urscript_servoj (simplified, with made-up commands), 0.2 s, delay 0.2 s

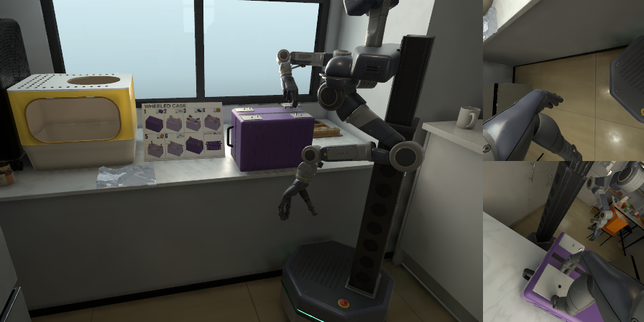R joints 51 96 -90 78 123 -104 -102, 427 -263 965, 2 -16 -99, -70 70 -13, 47, tips 16 15 124, 24 77 126, 7 78 125, -10 43 56, -22 42 51. L joints -13 -57 17 129 0 -63 -1, 127 305 704, -44 26 -86, -90 -4 44, 96, tips 15 12 123, 21 -106 124, 4 -106 125, -13 -107 122, -28 -104 102. Torso joints 529. Base. Camera -208 1329 1392, 46 -79 -41, -86 -51 3
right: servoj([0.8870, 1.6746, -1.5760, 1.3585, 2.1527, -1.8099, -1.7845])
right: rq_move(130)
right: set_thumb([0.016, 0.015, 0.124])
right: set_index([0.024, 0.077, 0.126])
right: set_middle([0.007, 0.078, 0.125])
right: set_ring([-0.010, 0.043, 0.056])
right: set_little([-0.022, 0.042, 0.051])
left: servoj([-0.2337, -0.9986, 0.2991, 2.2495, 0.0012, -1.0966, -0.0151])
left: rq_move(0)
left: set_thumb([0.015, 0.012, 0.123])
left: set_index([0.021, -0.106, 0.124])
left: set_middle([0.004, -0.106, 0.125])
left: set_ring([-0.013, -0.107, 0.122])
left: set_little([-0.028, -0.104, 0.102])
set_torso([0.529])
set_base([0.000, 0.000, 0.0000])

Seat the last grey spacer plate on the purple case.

right: servoj([0.8861, 1.6684, -1.5791, 1.3583, 2.1465, -1.8062, -1.7869])
right: rq_move(170)
right: set_thumb([0.017, 0.030, 0.122])
right: set_index([0.023, 0.070, 0.125])
right: set_middle([0.006, 0.072, 0.124])
right: set_ring([-0.010, 0.043, 0.055])
set_base([0.000, 0.000, 0.0002])
